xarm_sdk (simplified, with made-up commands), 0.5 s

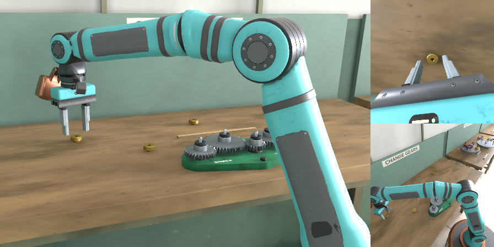R 753 363 39, 0 0 -100, -20 98 0, 50. Base. Camera -344 660 408, 82 -49 -30, -51 -86 2
arm.set_servo_cartesian([753.2, 362.8, 38.8, -180.0, -0.1, -168.4])
arm.set_gripper_position(388)
base.move(0.0, 0.0, 0.0)

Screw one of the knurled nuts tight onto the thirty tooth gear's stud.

arm.set_servo_cartesian([753.5, 363.0, 16.6, -179.9, -0.2, -168.4])
base.move(0.0, 0.1, 0.0)
